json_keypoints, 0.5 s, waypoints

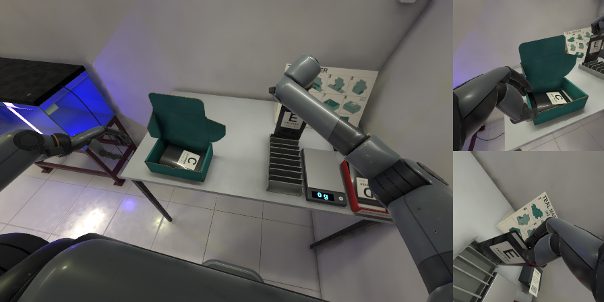R 732 -126 1027, 2 -35 -94, 100 5 0, 0, tips 17 41 122, 24 53 124, 6 52 123, -13 51 121. L 396 442 1003, 18 -49 -85, -98 -5 -18, 40, tips 17 -19 123, 26 -75 125, 6 -75 124, -15 -75 121. Base. Camera 124 17 1463, 59 14 -79, 23 -97 0
{"right": {"points": [729.7, -84.3, 1139.6, 721.8, -126.3, 1027.0, 741.8, -125.3, 1027.0], "thumb": [16.7, 40.6, 121.8], "index": [24.0, 52.7, 123.8], "middle": [5.6, 52.0, 123.3], "ring": [-12.9, 50.5, 120.7]}, "left": {"points": [374.0, 500.1, 1105.5, 366.2, 440.1, 997.6, 425.1, 443.2, 1008.3], "thumb": [17.0, -18.6, 123.3], "index": [26.1, -74.7, 124.6], "middle": [5.6, -75.3, 124.4], "ring": [-15.1, -75.5, 121.1]}, "base": [0.0, 0.0, 0.000]}

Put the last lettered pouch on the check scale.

{"right": {"points": [666.7, -137.5, 1161.7, 658.0, -179.7, 1049.2, 678.0, -178.8, 1049.1], "thumb": [21.9, 71.4, 105.1], "index": [22.0, 32.7, 113.5], "middle": [5.6, 44.2, 118.7], "ring": [-12.1, 45.5, 118.3]}, "left": {"points": [373.4, 500.2, 1105.6, 365.6, 440.3, 997.7, 424.7, 443.3, 1008.4], "thumb": [17.1, -18.3, 123.4], "index": [26.1, -74.3, 124.6], "middle": [5.6, -75.2, 124.4], "ring": [-15.5, -75.2, 121.1]}, "base": [-0.1, -0.1, 0.000]}
